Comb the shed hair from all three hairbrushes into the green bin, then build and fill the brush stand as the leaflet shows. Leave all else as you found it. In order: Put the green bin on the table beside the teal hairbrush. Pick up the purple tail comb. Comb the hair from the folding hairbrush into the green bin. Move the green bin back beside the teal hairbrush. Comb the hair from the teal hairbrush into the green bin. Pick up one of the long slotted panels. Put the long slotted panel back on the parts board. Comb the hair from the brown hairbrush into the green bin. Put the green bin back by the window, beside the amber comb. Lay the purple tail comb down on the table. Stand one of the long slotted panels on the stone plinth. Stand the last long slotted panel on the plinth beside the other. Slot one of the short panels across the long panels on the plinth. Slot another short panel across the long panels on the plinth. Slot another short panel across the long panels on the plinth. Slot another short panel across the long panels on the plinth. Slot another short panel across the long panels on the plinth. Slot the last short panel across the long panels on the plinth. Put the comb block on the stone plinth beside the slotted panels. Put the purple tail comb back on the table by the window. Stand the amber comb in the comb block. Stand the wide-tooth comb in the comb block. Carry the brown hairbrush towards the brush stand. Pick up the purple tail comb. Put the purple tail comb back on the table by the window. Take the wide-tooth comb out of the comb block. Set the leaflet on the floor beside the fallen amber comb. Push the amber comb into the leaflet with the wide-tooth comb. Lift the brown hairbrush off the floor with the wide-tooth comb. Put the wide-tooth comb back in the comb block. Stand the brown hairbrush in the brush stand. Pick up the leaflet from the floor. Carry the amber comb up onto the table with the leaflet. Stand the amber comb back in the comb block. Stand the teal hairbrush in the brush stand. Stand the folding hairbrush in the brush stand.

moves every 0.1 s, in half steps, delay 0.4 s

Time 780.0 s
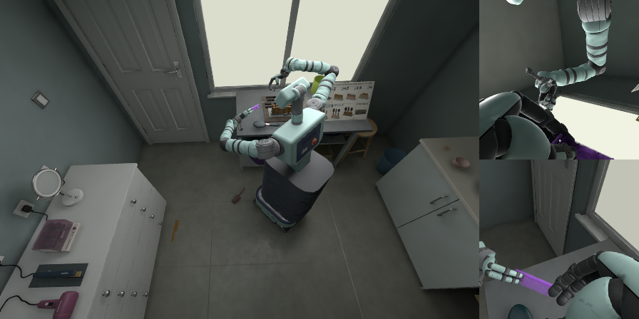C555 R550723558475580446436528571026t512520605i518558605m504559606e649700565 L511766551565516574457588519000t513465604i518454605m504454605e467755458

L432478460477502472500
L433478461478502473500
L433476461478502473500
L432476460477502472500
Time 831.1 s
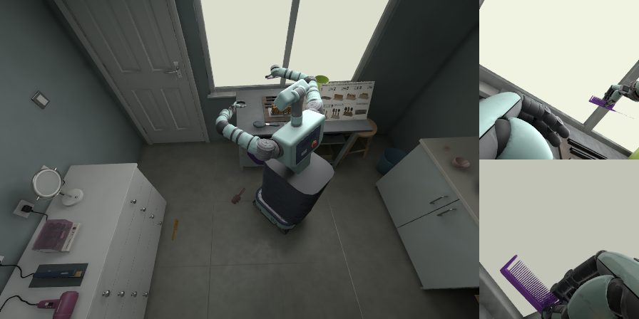C555 R567762652517595528497472596000t513535604i518546606m504546605e621725574 L499762566596513525525496403026t512480605i517442605m503441605e465725467

R575556526505492512500i499493497
R564548523504494511500
R548534514504494508500
R530520507
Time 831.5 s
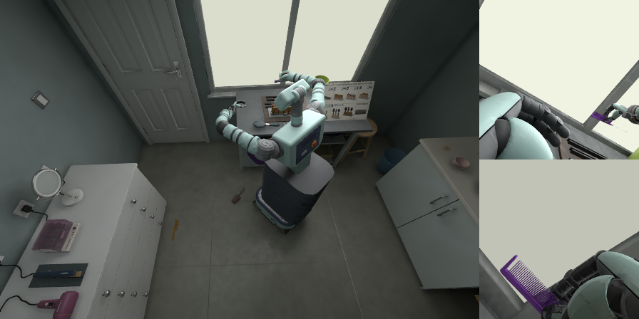C555 R585777659506595532492468595000t513535604i518546606m504546605e636728571 L499762566596513525525496403026t512480605i517442605m503441605e465725467

R514506502
hold
hold
hold
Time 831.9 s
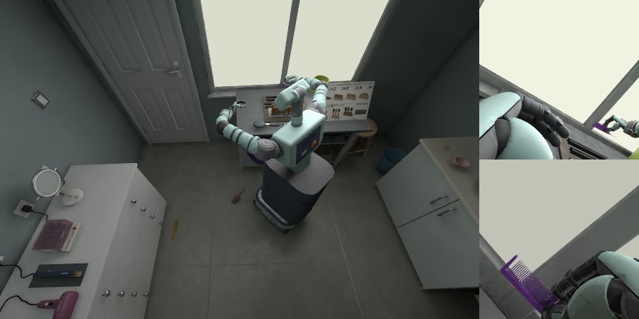C555 R598787664498594535490465593000t513535604i518546605m504546605e642732568 L499762566596513525525496403026t512480605i517442605m503441605e465725467

hold
hold
R498494496
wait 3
R501504496503498503500
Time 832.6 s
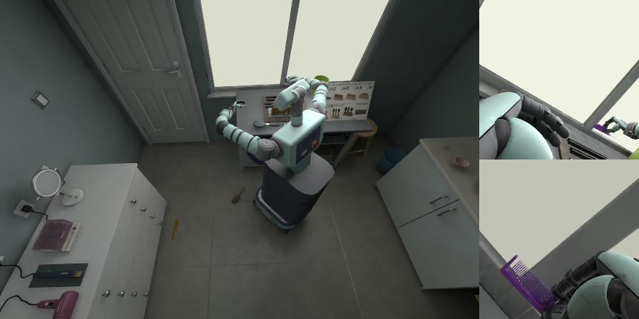C555 R599788665498594535490465593000t513535604i518546605m504546605e642732568 L499762566596513525525496403026t512480605i517442605m503441605e465725467

R501514496505496504500
R501528496507494504500
R501538496510494503500e494532498
R501540496509494505500
R500536494509494505500
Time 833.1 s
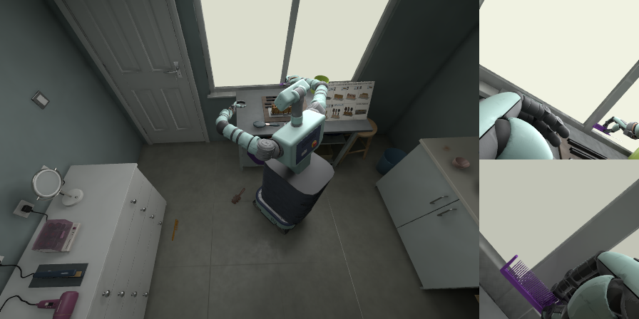C555 R598788665497593536490464593000t513535604i518546605m504546605e643733568 L499762566596513525525496403026t512480605i517442605m503441605e465725467

R501530496
R501522496
R501512496
R498504496
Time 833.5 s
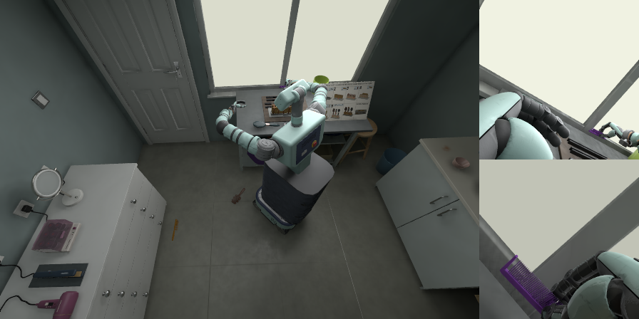C555 R598796665492591541487459590000t513535604i518546605m504546605e643738567 L499762566596513525525496403026t512480605i517442605m503441605e465725467

R500498497
hold
hold
Rt500505498i500497499m500498499
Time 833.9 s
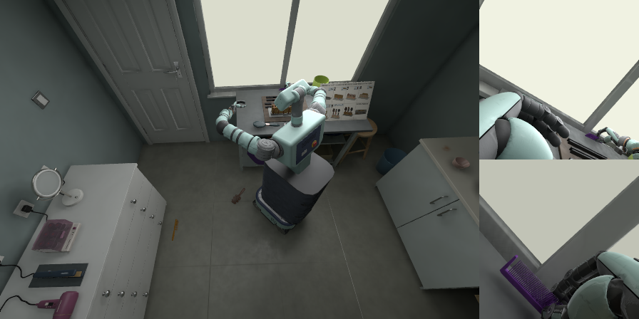C555 R598802664490590543486456589000t513535604i518546605m504546605e642744566 L499762566596513525525496403026t512480605i517442605m503441605e465725467

Rt500501500i500499500m500499500
Rt500499500i500501500m500501500
Rt500499500i500502500m500502500
Rt500498500i500502500m500503500
Rt500497500i500503500m500503500
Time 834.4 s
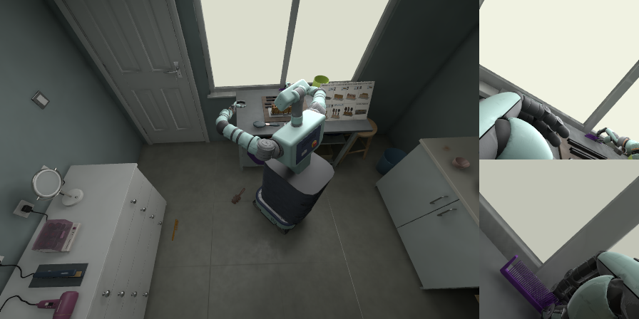C555 R598803665490590543486456589000t513534604i518546605m504546605e642744566 L499762566596513525525496403026t512480605i517442605m503441605e465725467

Rt500491500i500508500m500508500
Ri500507500
hold
Rt500497500
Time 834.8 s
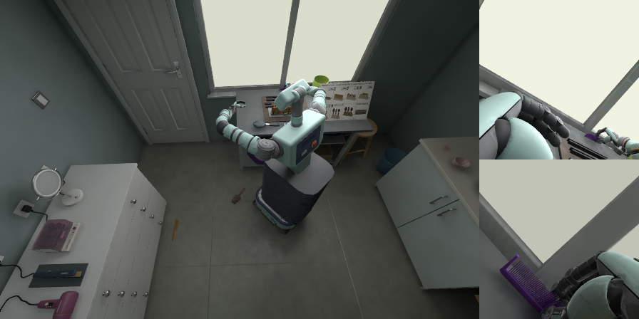C555 R598803665491590543486456589003t512532605i518548606m504548605e642744566 L499762566596513525525496403026t512480605i517442605m503441605e465725467

hold
hold
hold
hold
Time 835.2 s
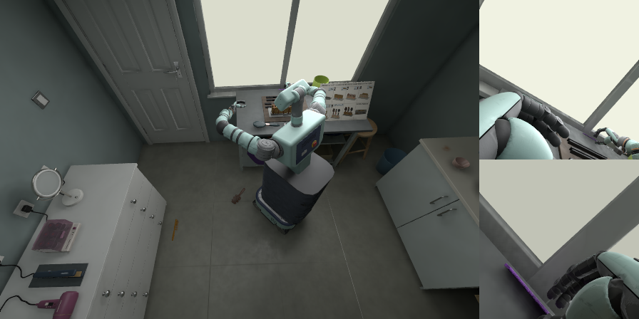C555 R598802665491590543486456589019t512524605i518555606m504555605e642744566 L499762566596513525525496403026t512480605i517442605m503441605e465725467

hold
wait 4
R500492494
R501488493
R501484490
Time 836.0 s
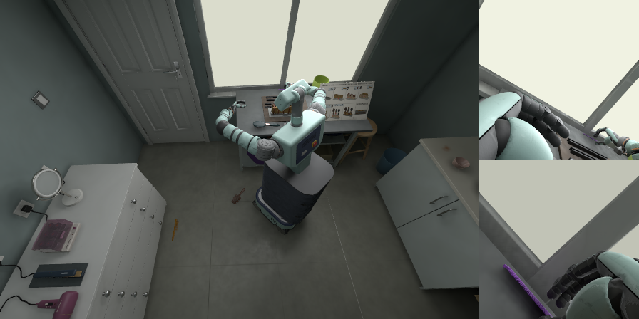C555 R598802665491590543486456589020t512523605i518555606m504556605e642744566 L499762566596513525525496403026t512480605i517442605m503441605e465725467

R502476488
R503468487
R504458485
R503450484
R502450488
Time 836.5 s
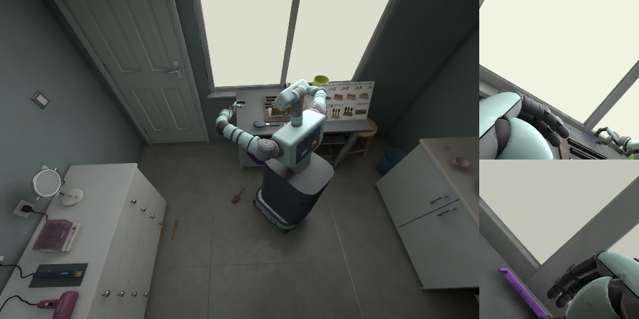C555 R598801664490590543486456589020t512523605i518555606m504556605e643743566 L499762566596513525525496403026t512480605i517442605m503441605e465725467

R502456491
R501470493
hold
hold
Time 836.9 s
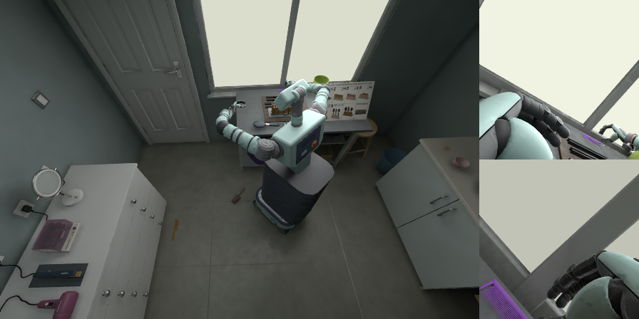C555 R599793661491590543486456589020t512523605i518556606m504556605e648737565 L499762566596513525525496403026t512480605i517442605m503441605e465725467

hold
R496486486
R491474474496500499500
R484456457491502498500
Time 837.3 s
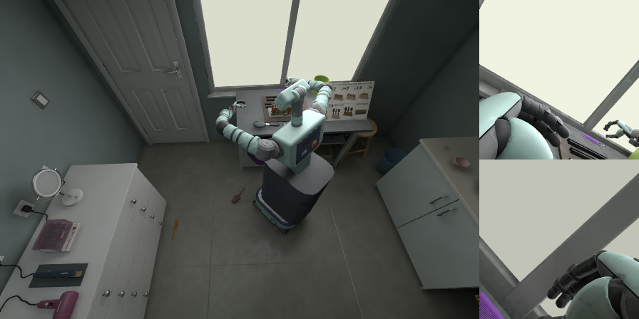C555 R599787661491590543486456589020t512523605i518556606m504556605e649733565 L499762566596513525525496403026t512480605i517442605m503441605e465725467

R477442441488502498500
R474432428486502498500
R471426423484504497500
R469424419484504497500
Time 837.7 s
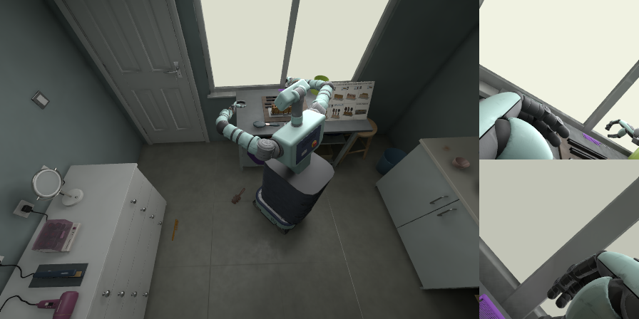C555 R598784657491591541486458590020t512523605i518556606m504556605e651730564 L499762566596513525525496403026t512480605i517442605m503441605e465725467

R469424419484502497500
R468424420483502496500
R469424422483504496500
R473428427484504497500
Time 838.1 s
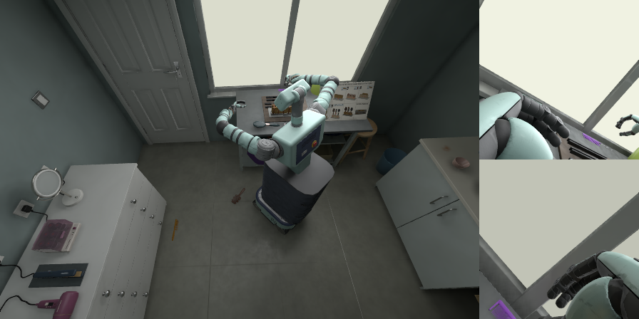C555 R592770642494595532488467594020t512523605i518556606m504556605e655718561 L499762566596513525525496403026t512480605i517442605m503441605e465725467

R475436434486502498500
R482452450488502498500
R487468468
R493482484
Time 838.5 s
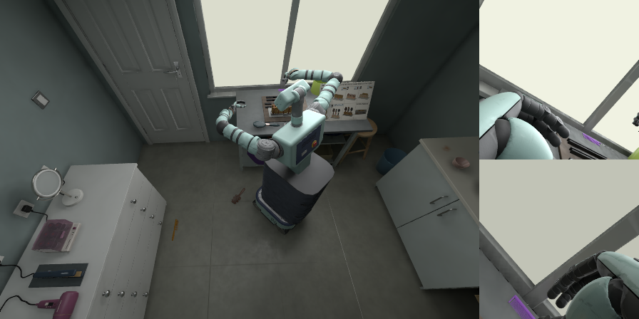C555 R586754625497598521490479597020t512523605i518556606m504556605e657709558 L499762566596513525525496403026t512480605i517442605m503441605e465725467

R498492493498500499500
hold
hold
R501494498
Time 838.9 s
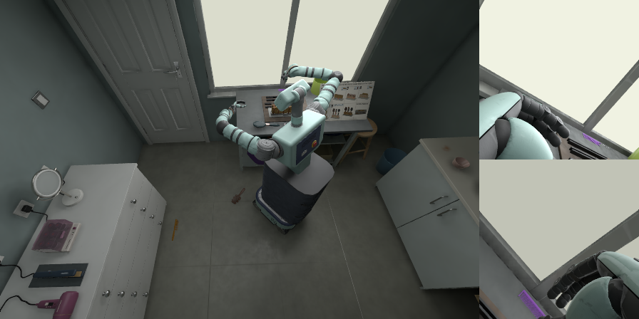C555 R582746615498599515490485598020t512523605i518556606m504556605e656706558 L499762566596513525525496403026t512480605i517442605m503441605e465725467

R503486497e496492502 L501488496
R501474496e499486502 L501474496e512484502
R501462493502500501500e497482503 L502460494502500501500e519472503
R502454494e497478503 L504454493e524466502
R502446494e496474505 L502446494e526462504
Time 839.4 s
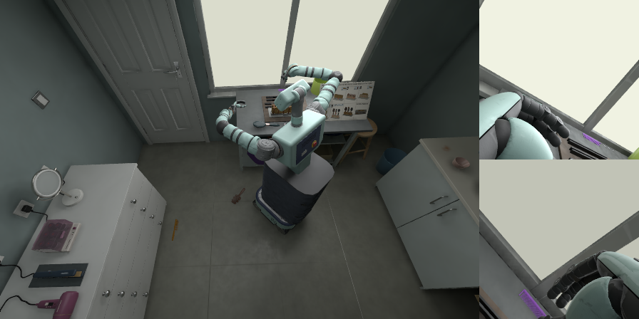C555 R582746615498599515490485598020t512523605i518556606m504556605e656707558 L499762566596513525525496403026t512480605i517442605m503441605e465725467

R500440497e495472503 L501442496e524458502
R498450499e495474503 L500450497e523462504
R498460499e495478503 L500460497e523472504
R500462497e496476502 L500462497e525474505
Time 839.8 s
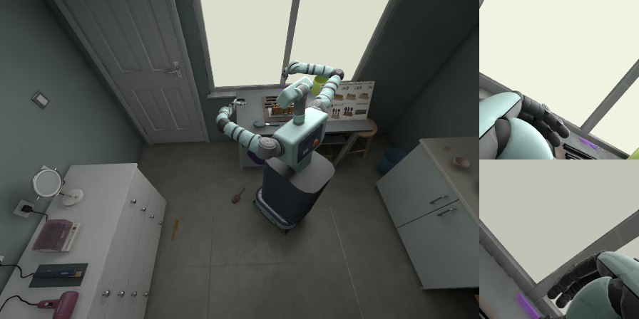C555 R582738615498599515490485598020t512523605i518556606m504556605e656701558 L499754566596513525525497403026t512480605i517442605m503441605e468718466

R500456497e496472502 L500456497e526470506
R500456497e494470500 L501456496e525470505
R501456496e494472500 L501458496e525472505
R498458496e494472500 L501458496e525474505
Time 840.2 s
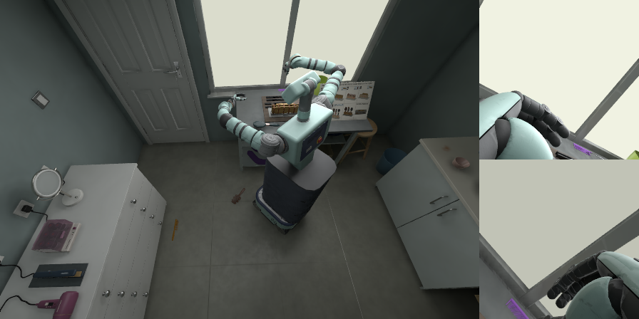C555 R582727615498599515490485598020t512523605i518556606m504556605e656695558 L500743566596513524525497403026t512480605i517442605m503441605e473709466

R498456499e494468500 L500458497e526472506
R498456499e494470500 L500458497e526472506
R500458497e494472500 L501460496e525476505
R498458496e494468500 L501458496e526476506
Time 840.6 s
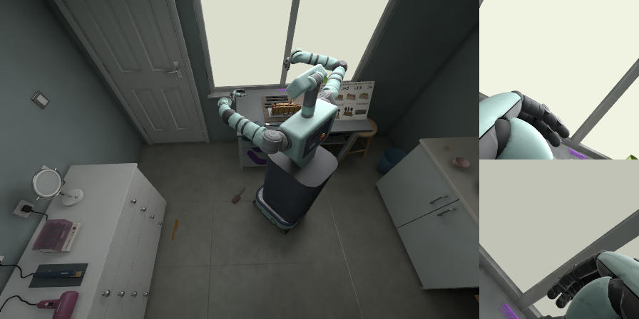C555 R583718615498599515490485598020t512523605i518556606m504556605e655687557 L500734566596513524525497403026t512480605i517442605m503441605e477701466

R500458497500500500500e494468500 L501458496e529476509
R500466497e494470500 L501466496e533484510
R500476497e494478500 L501476496e531492510
L501490496498500499500e519500508
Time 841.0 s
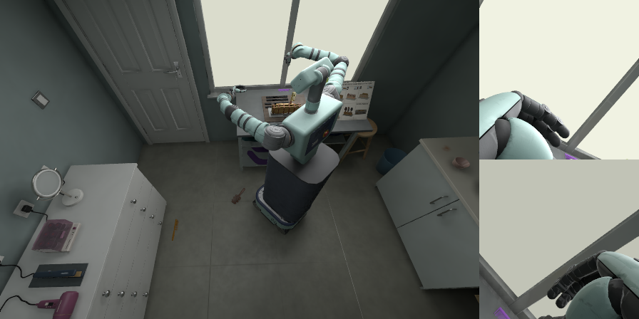C555 R582710615498599515490485598020t512523605i518556606m504556605e655680557 L499726566596513524525497403026t512480605i517442605m503441605e482694467

R497496497
hold
R500492497500500500500
R501492496
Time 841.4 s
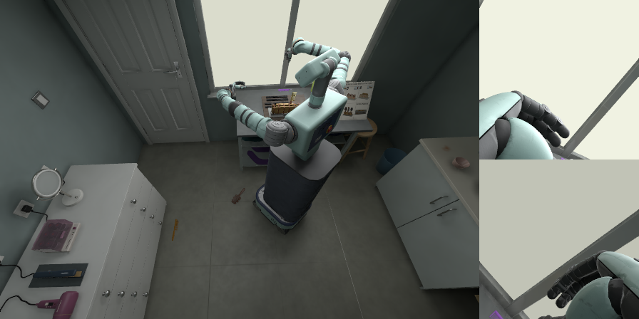C555 R582703615498599515491485598020t512523605i518556606m504556605e654673557 L499719566596513524525497403026t512480605i517442605m503441605e488690468

hold
R502500488502502501500
R504512480502502504500
R510528467503504505500
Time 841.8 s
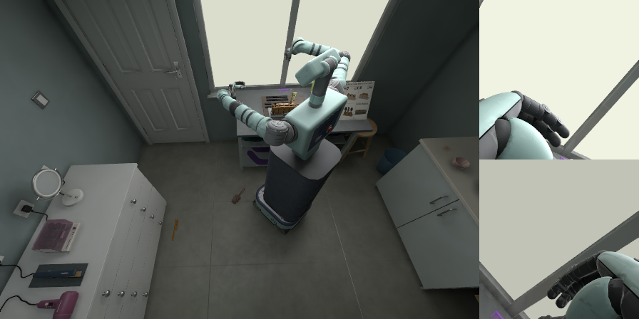C555 R582703616498599514490485598020t512523605i518556606m504556605e654673557 L499719566596513524525496403026t512480605i517442605m503441605e488690469

R515544455505508510500
R523558448504508508500
R531570448499506504500
R537578456492502501500
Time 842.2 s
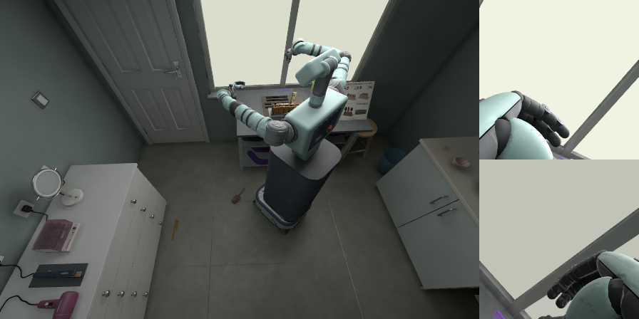C555 R582704614497599515492485598020t512523605i518556606m504556605e656673556 L499719566596513524525496403026t512480605i517442605m503441605e488690468

R542582465485500496500
R544582472485498493500
R546582473484498491500
R539580475485498493500
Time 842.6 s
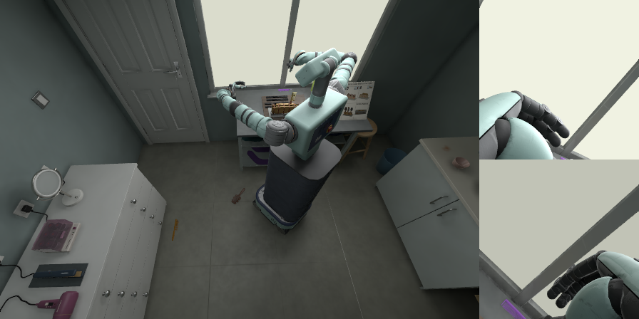C555 R587718604492598518498482598020t512523605i518556606m504556605e663673552 L499719566596513524525496403026t512480605i517442605m503441605e488690468

R530576480488498495500
R520564486493500496500
R512552492497500497500
R504538495
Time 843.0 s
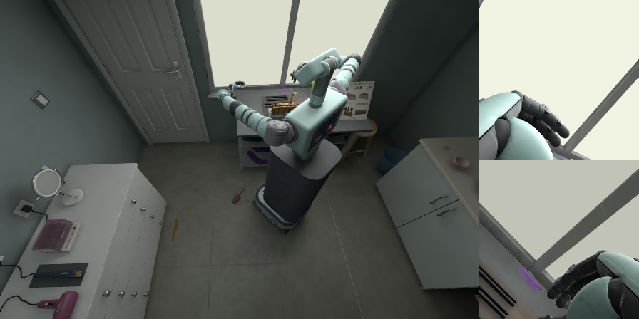C555 R597737597497600507496493600020t512523605i518556606m504556605e668673549 L499719566596513524525496403026t512480605i517442605m503441605e488690469

R501522496
R500508497
R500500497
hold
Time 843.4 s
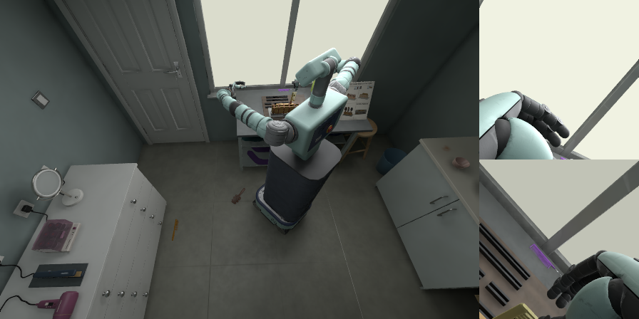C555 R602752594499600501495499600020t512523605i518556606m504556605e669679549 L499719566596513524525496403026t512480605i517442605m503441605e488690469

hold
R501500498
R503506500499502502500
R504512498499504502500
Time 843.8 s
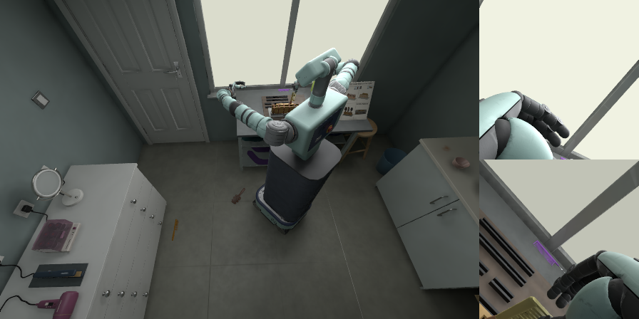C555 R602756594499600501495499600020t512523605i518556606m504556605e669681549 L499719566596513524525496403026t512480605i517442605m503441605e488690469

R503516497500504503500
R503520497
R500520497
R500514497
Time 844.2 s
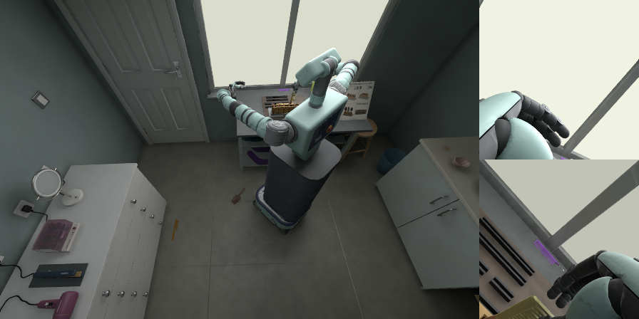C555 R602757595499600500496500600020t512523605i518556606m504556605e668682549 L499719566596513524525496403026t512480605i517442605m503441605e488690469

R500508497
hold
hold
hold
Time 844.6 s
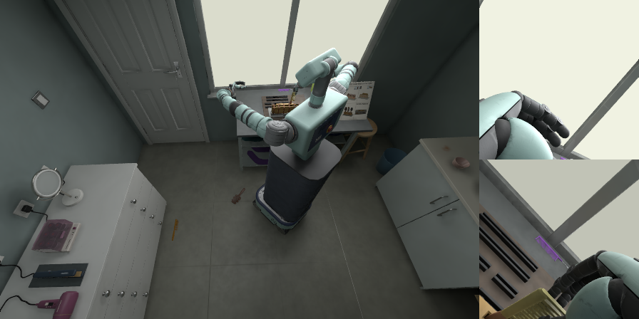C555 R603762595498600500498500600020t512523605i518556606m504556605e668685549 L499719566596513524525496403026t512480605i517442605m503441605e488690469

Rt500506500i500494500m500495500
hold
Rt500506500i500494500m500495500
Rt500505500i500494500m500494500
Rt500505500i500494500m500495500
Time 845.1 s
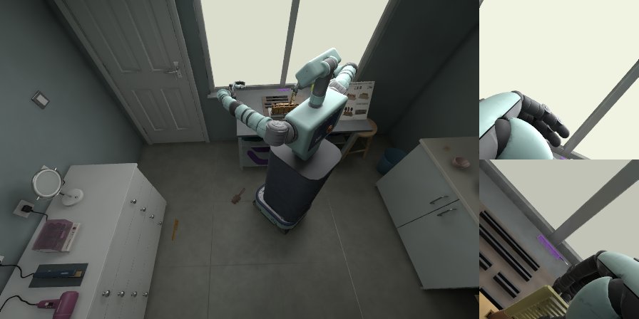C555 R602764595498600500498500600019t512523605i518555606m504556605e668687549 L499719566596513524525496403026t512480605i517442605m503441605e488690469

Rt500505500i500493500m500494500
Rt500505500m500494500
Rt500504498i499497498m500499499
Rt501508496i499495497m500499498
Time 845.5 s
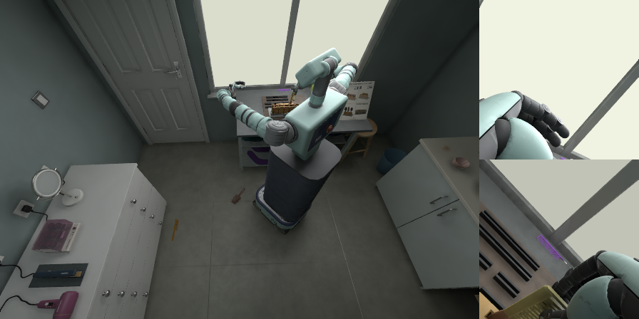C555 R602764595498600500498500600005t513531605i518548606m504549606e668687549 L499719566596513524525496403026t512480605i517442605m503441605e488690469

Rt502512495i499493497m500498498
hold
hold
Rm500497498
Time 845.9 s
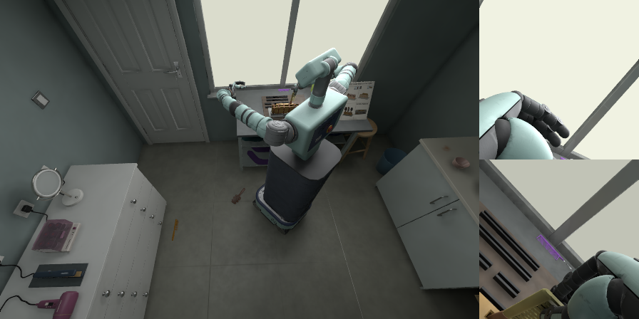C555 R602764595498600500498500600000t512532605i518544606m504545606e668686549 L499719566596513524525496403026t512480605i517442605m503441605e488690469

hold
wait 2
R500492497
R500486497
R500478497
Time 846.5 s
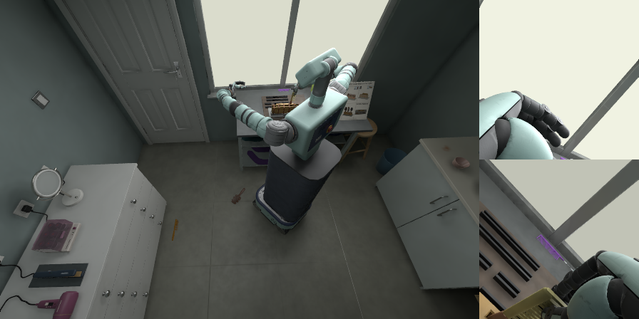C555 R602764595498600500498500600000t513533604i518544606m503545605e668687549 L499719566596513524525496403026t512480605i517442605m503441605e488690469

R500472497
R500466497
R500462497
R500458497
R501454498
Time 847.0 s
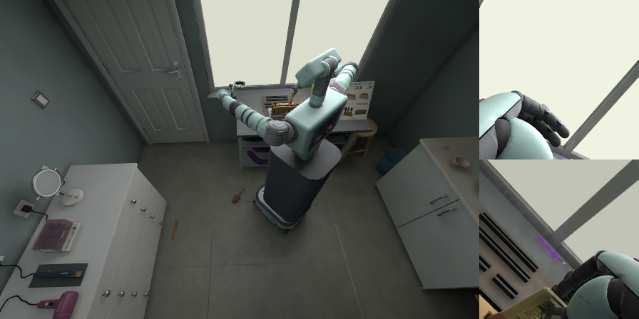C555 R602761595498600500498500600000t513533604i518544606m503545605e668685549 L499719566596513524525496403026t512480605i517442605m503441605e488690469

R501448496t501510497
R500442497
R500434497
R500430497
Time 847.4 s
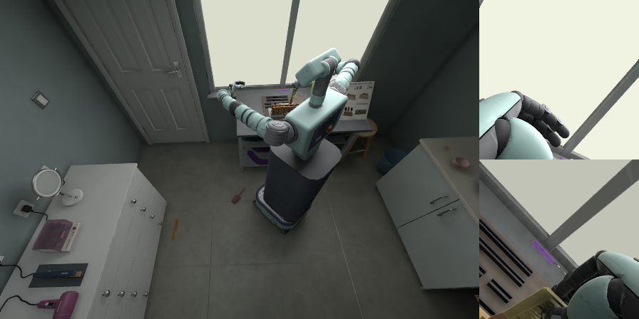C555 R602754595498600500498500600000t513533604i518544606m503545605e669680548 L499719566596513524525496403026t512480605i517442605m503441605e488690469

R500434497
R501442496
R500456497
R500472497
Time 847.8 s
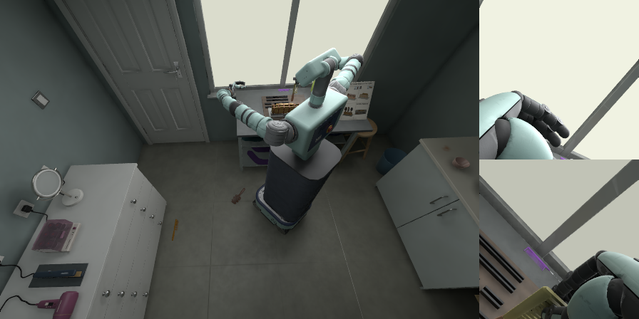C555 R603742595498600500498500600000t512533604i518545606m503545605e670671547 L499719566596513524525496403026t512480605i517442605m503441605e488690469

R500484497
hold
hold
hold
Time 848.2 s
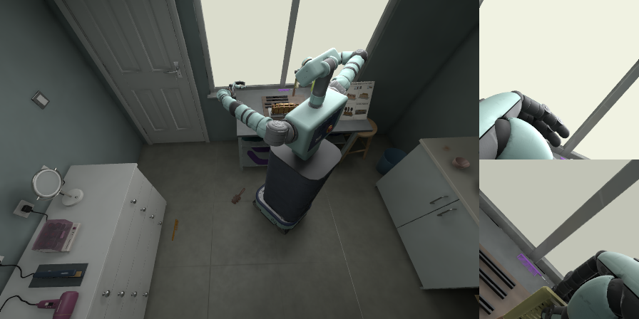C555 R603730594498600500498500600000t512534604i518545606m503546605e671664544 L499719566596513524525496403026t512480605i517442605m503441605e488690469

hold
Rt500510496i499492496m500498499
B494503495
B484508486
B473514477
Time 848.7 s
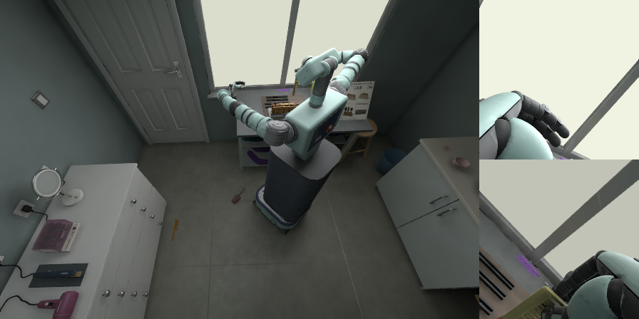C555 R603729595498600500498500600000t512534604i518545606m503546605e671663544 L499719566596513524525496403026t512480605i517442605m503441605e488690469

R505488484 B464519468
B456524461
B450527456
B446529452
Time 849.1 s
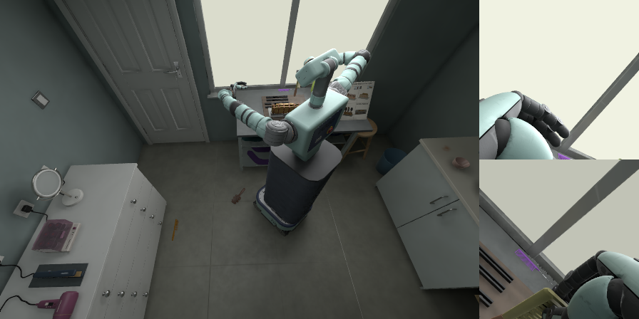C555 R608730591498600500500500600000t512534604i517544605m503546605e674663539 L504720566597513521522495403026t512480605i517442605m503441605e490690467

B445530451
B446530452
B449528455
B455525460
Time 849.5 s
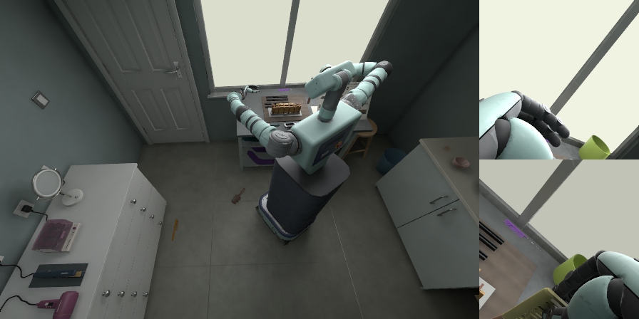C555 R631728562498600501513500599000t511534604i517544605m503546605e690663507 L525718550599513509510496401026t512480605i517442605m503441605e497689457

B462520467
B472515475
B483509484
hold
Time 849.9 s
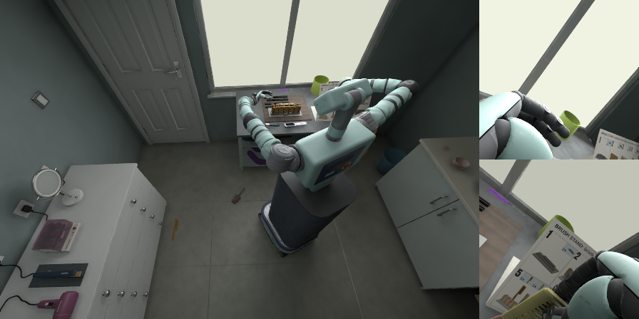C555 R653728529498600501527500596000t511534604i517544605m503546605e703664466 L546718531599513495496496400026t512480605i517442605m503441605e507690443

B500499494
B502497486
B503496476
B504494467
